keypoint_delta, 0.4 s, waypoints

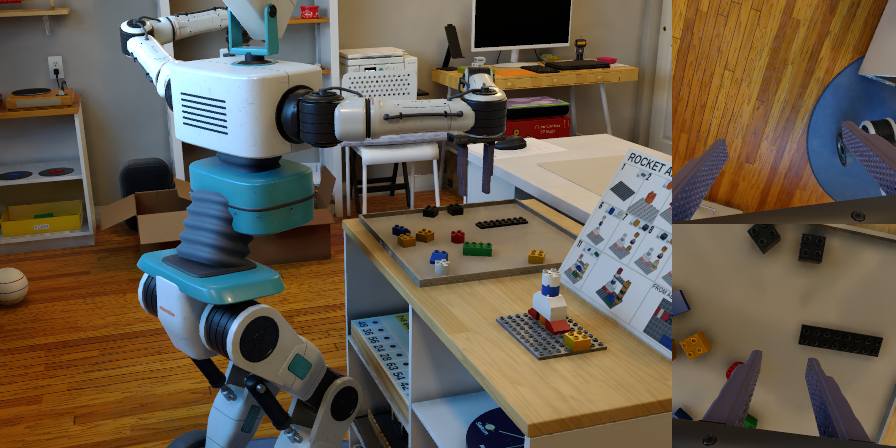R 317 530 1828, -1 100 -1, 96 1 29, 50. L -281 401 2291, 0 100 0, 67 0 -74, 128. Base. Camera 640, -1 32 95, 100 3 0

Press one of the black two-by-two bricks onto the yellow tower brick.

R477531633501501502501500503 L500500500500501500500501500 B500500500
